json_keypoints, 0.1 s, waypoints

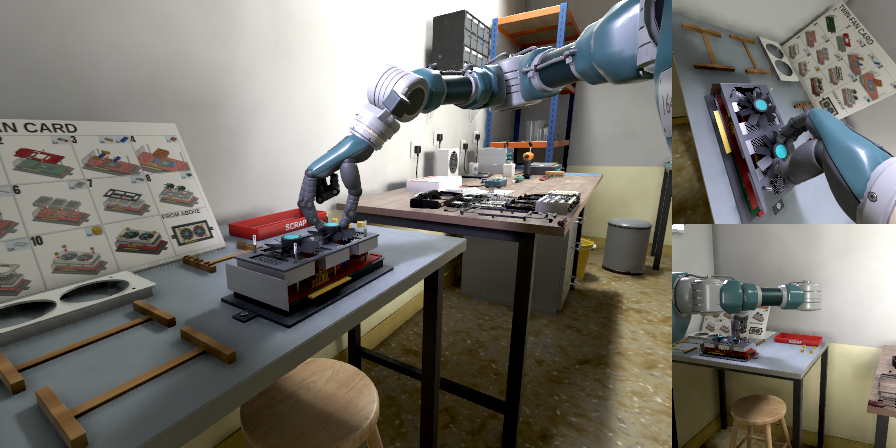R 480 -94 91, 0 1 -100, 87 49 1, 22, tips 15 28 124, 23 65 125, 6 65 124, -10 42 56, -22 42 51. Base. Camera 202 399 213, 47 -86 -22, -88 -47 -3
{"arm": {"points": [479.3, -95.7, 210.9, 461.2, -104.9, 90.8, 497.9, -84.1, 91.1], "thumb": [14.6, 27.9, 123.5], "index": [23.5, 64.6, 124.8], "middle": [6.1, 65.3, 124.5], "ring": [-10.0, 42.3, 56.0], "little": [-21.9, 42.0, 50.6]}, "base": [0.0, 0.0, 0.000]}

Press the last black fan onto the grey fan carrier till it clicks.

{"arm": {"points": [477.9, -95.8, 195.0, 465.4, -102.4, 75.0, 490.1, -88.5, 75.0], "thumb": [16.0, 40.4, 120.5], "index": [23.0, 60.1, 124.0], "middle": [6.0, 60.4, 122.9], "ring": [-10.5, 41.7, 56.7], "little": [-21.4, 41.6, 50.8]}, "base": [0.6, 0.5, 0.001]}
